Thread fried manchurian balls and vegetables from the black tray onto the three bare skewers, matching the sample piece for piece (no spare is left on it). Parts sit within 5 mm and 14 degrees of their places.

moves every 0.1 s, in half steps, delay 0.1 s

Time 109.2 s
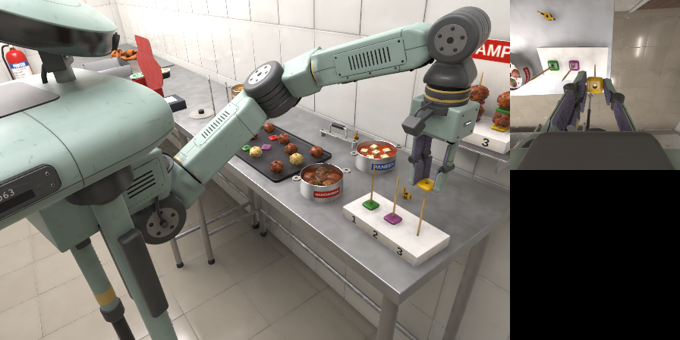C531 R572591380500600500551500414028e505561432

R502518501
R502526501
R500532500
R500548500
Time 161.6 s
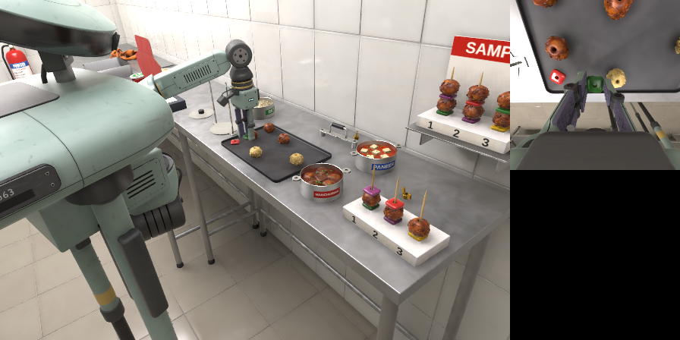C531 R486614497500600500554500416028e402580472

R575454397e555450500
R576466398e561456500
R580472394498502499500e570460501
R578474394e575462499
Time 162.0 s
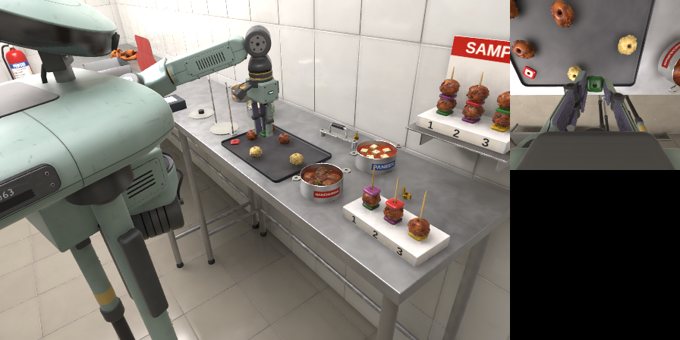C531 R501604476500600501554501416028e413570472

R575476395
R578476394e594486504
R580474393e602488500
R580474394e609494496
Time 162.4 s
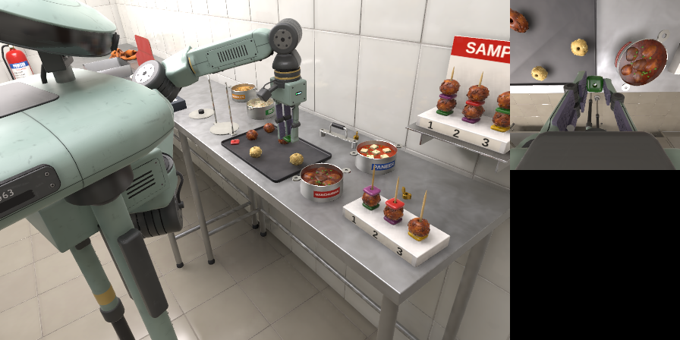C531 R517599454500600500553500415028e430563472

R577474396500502500500e613492487
R578476394e612490476
R578476394e617496469
R575474395e612494459
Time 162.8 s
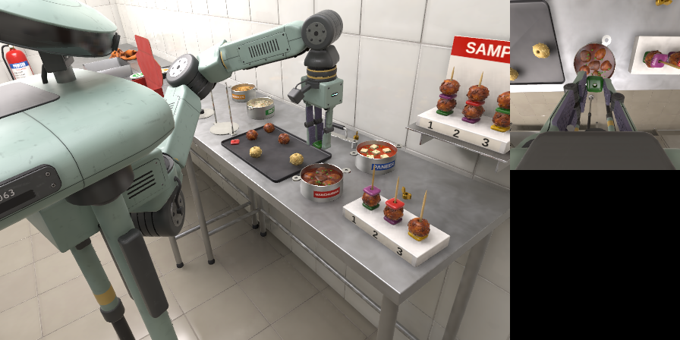C531 R534594432499600501552501415028e454561469

R578474394
R577474396499502497500e606496440
R577474396e607502432
R580478394
